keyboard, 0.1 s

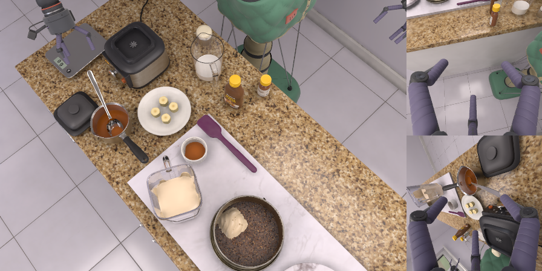R -461 993 668, 26 78 -57, -74 53 41, 102. L 561 1025 741, -66 62 -42, -70 -32 63, 102. Camera 1223, -4 93 36, 100 5 0

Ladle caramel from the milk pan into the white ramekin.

-
